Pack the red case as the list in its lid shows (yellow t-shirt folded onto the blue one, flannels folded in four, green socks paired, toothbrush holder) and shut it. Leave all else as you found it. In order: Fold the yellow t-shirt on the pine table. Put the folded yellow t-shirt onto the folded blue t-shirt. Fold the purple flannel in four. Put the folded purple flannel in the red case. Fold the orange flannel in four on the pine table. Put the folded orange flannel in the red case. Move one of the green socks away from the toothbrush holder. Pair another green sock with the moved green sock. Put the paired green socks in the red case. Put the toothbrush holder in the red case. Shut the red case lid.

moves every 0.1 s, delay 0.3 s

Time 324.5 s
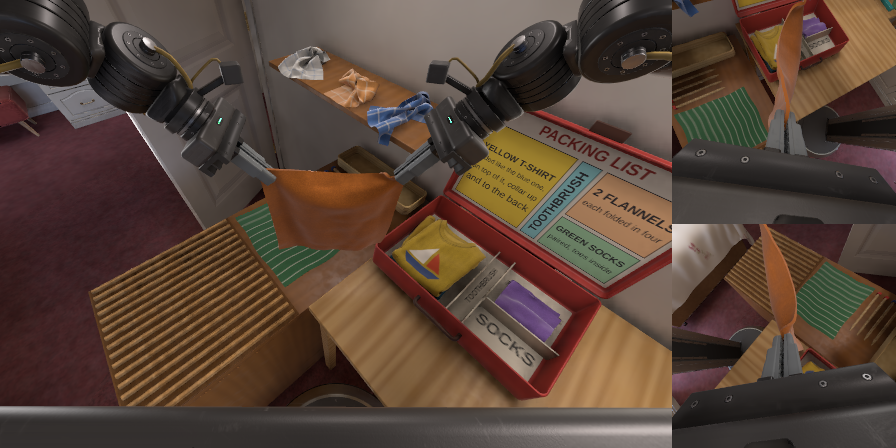C551 R527580342439579499499501600003e622523314 L474579342562579500501500400003e374518303 E500552

B500500577
B500500572
B500500567
B500500560
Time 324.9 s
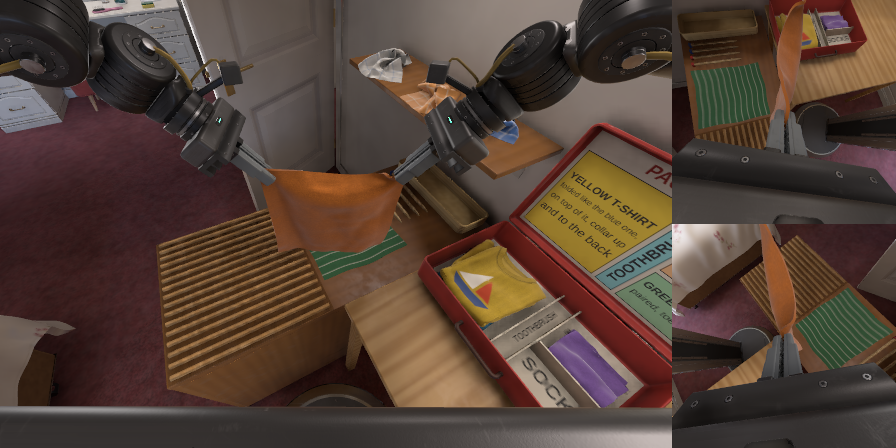C551 R527580342439579499499501600003e623523314 L474579341562579500501500400003e374519304 E500552

B500500553
L502500500 B500500545
B500500537
R502500500 B500500529
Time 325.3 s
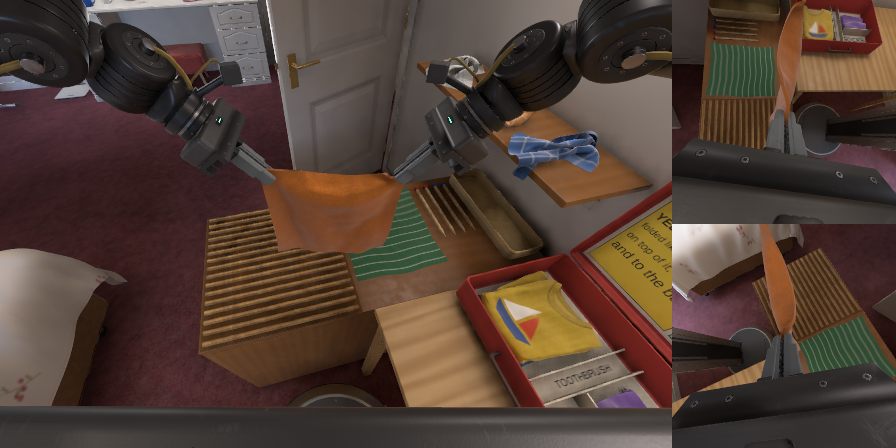C551 R527580342439579499499501600003e624523313 L474579341562579500501500400003e375519305 E500552

B500500520
B500500510
L501499500 B497500503
B489500499
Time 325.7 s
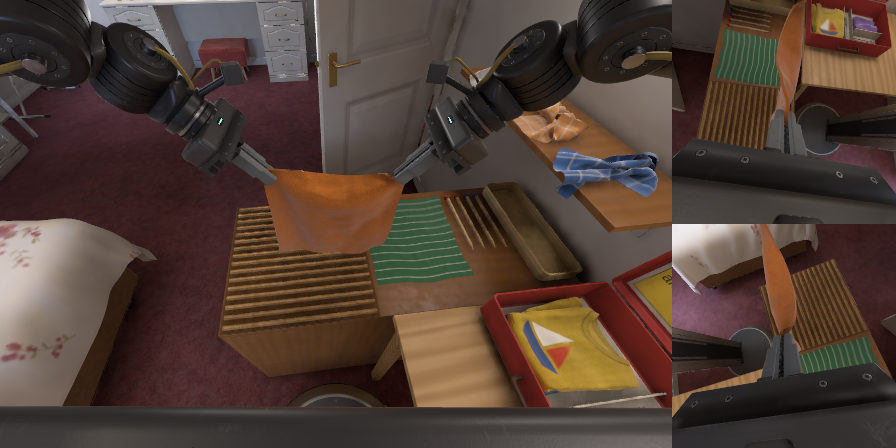C551 R528580342439579499499501600003e625523311 L474580342562579500501500400003e376519307 E500552

R501499498 B477500499
R501498496 B465500499
L500498494 B454500499
L500498495 B446500499
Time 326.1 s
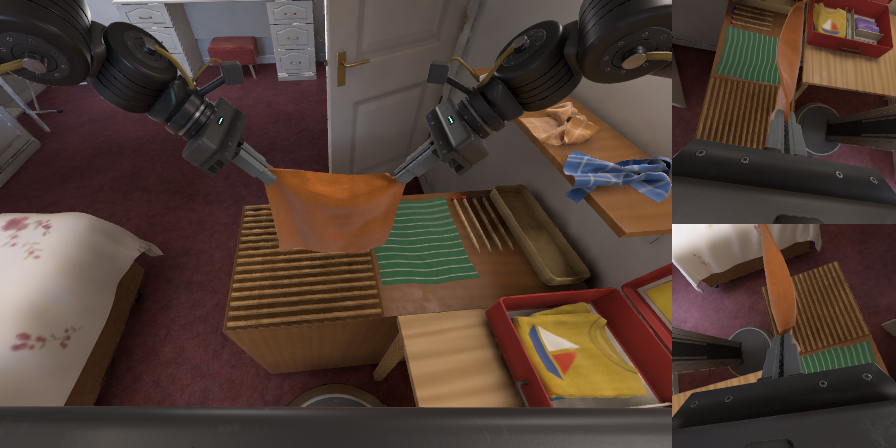C552 R528580342439579499499501600003e625523307 L474580341562579500501499400003e376518305 E500552

B439500499
B434500498
B432500498
B433500498
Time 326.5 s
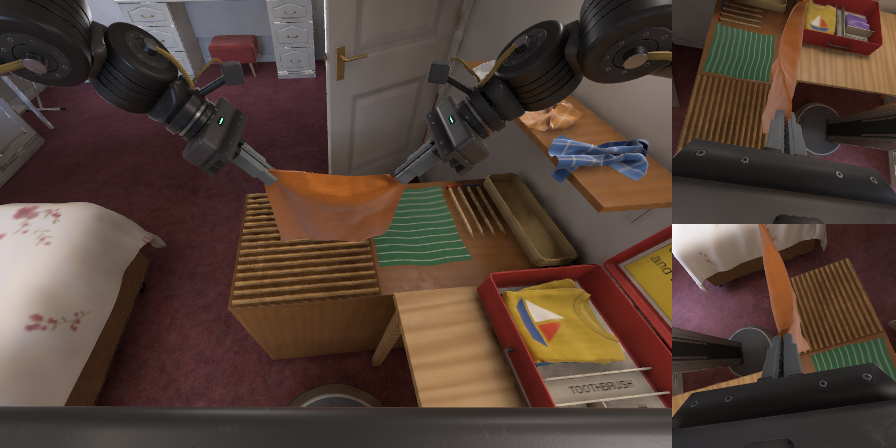C551 R528580342439579499499501600003e626523307 L474579342562579500501500400003e377518304 E500552

B436500499
B440500499
B447500499
B457500499
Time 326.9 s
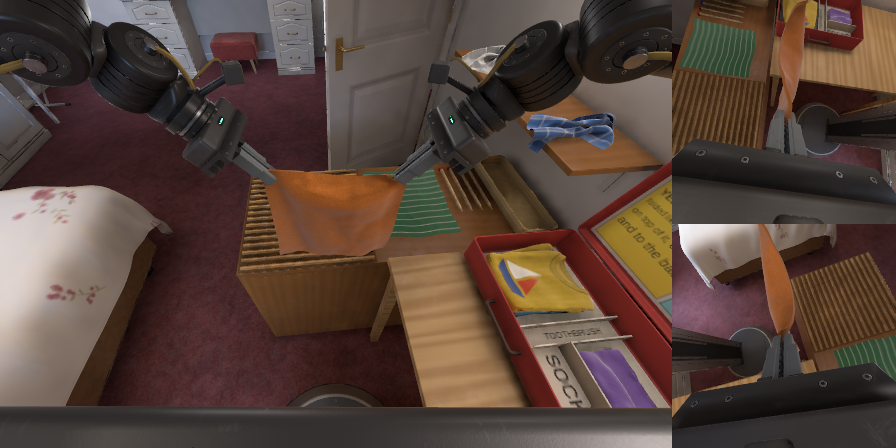C551 R528579342439579499499501600003e626523308 L474579342562579501501500400003e376518305 E500552

B468500499
B480500500
B492500499
B499500496
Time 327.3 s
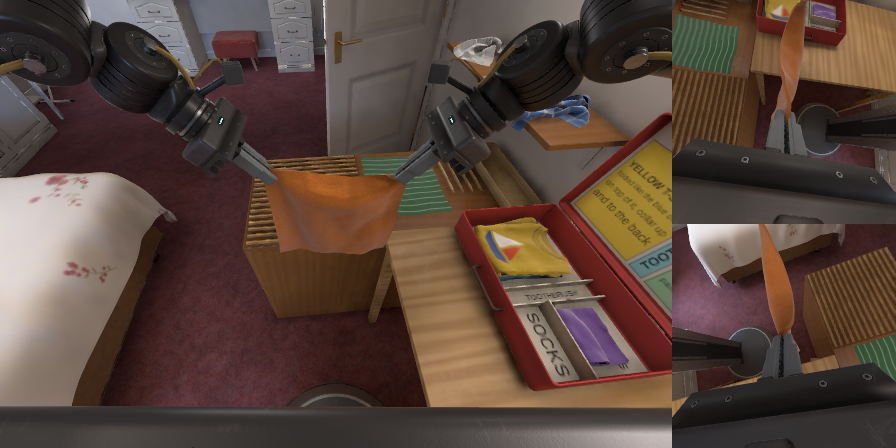C551 R528579343439579499500500600003e626523310 L474579342562579501501500400003e376519308 E500552

B501500490
B500500482
B500500474
B500500466
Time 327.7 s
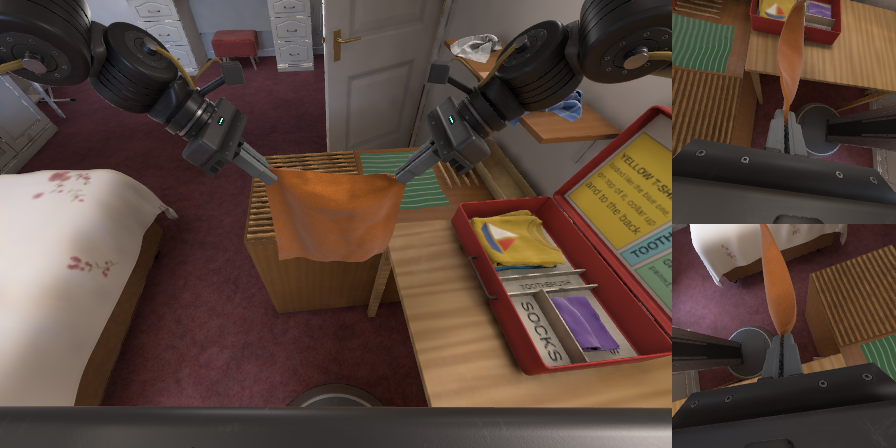C551 R528580342439579499500501600003e626523310 L474579342562579500501500400003e377518308 E500552

R502499499 B500500459
L501500501 B500500453
L501500501 B500500447
B500500442
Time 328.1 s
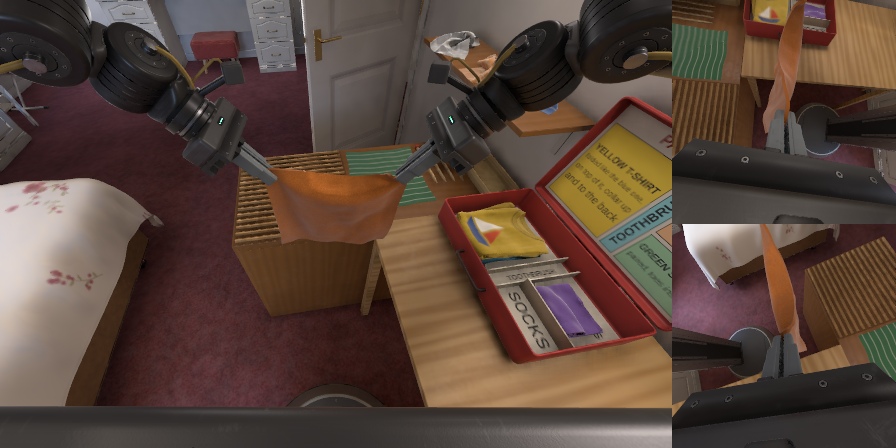C551 R528579342439579499499501600003e627523309 L474579342562579501501500400003e378518310 E500552

L501500499 B500500436
R501500499 L501500499500501501500 B500500430
B500500426
B500500422
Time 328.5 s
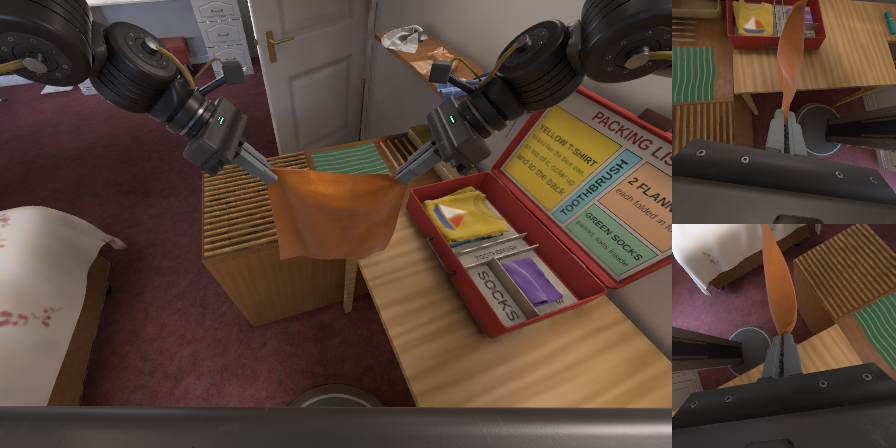C551 R528579342439579499499501600003e628523307 L474579342562579501501500400003e379518311 E500552

B500500419
B500500417
B500500415
B500500413
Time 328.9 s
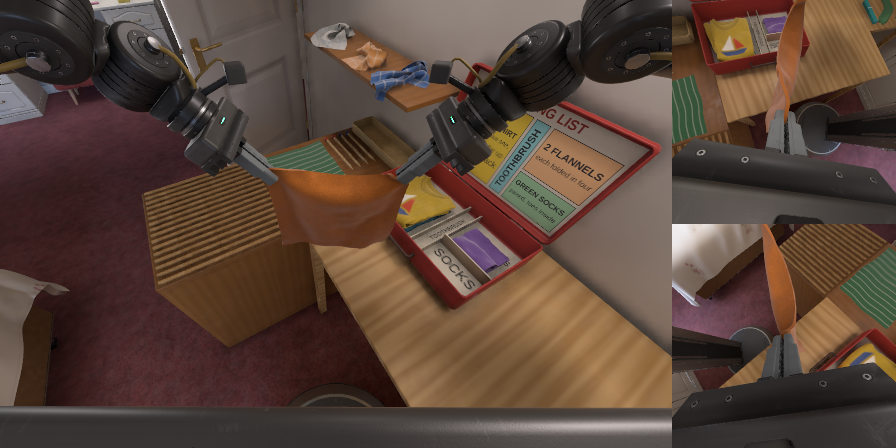C551 R528580342439579499499501600003e628523306 L474580342561579500500500400003e380518312 E500552

B500500412
B500500413
B500500414
R500499499 L500499499 B500500413
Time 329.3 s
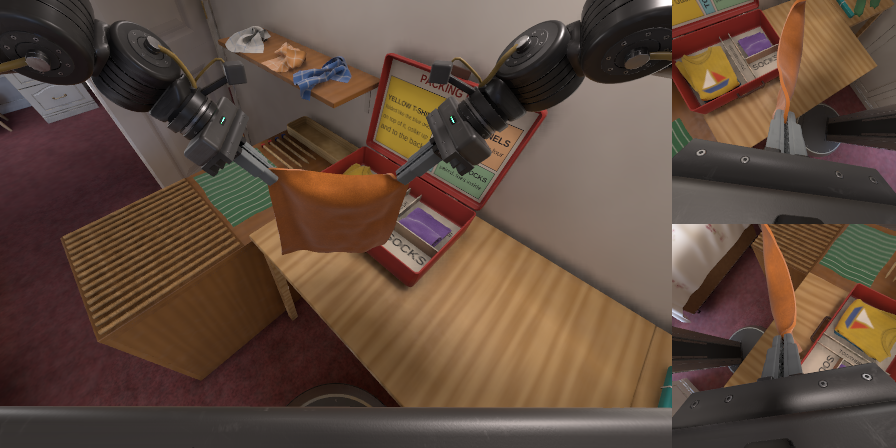C551 R528580342439579499499501600003e629523306 L474579342561579500500500400003e380518312 E500552

B500500416
B500500418
B500500422
B500500426
